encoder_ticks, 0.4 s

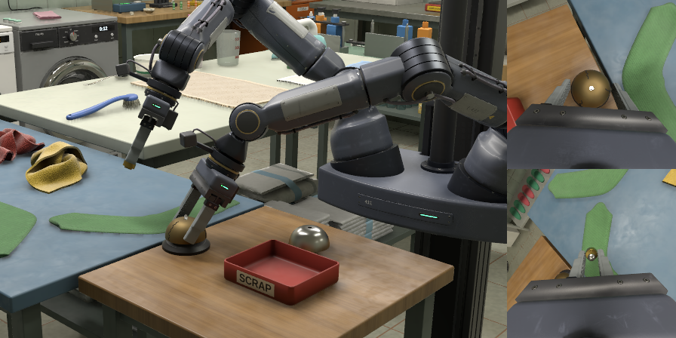R joints 52 34 55 93 -72 51 -103, 568 -397 131, 46 -18 -87, -72 -65 -24, 23. L joints -27 76 25 53 122 -42 27, 610 -234 38, 42 -33 -85, -62 -79 0, 79. Torso joints 449. Camera 1676 624 581, -79 -53 -30, -56 83 2
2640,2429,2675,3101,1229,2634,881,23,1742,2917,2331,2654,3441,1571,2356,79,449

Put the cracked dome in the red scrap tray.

2641,2429,2675,3101,1229,2633,881,12,1742,2910,2334,2656,3443,1565,2354,61,449
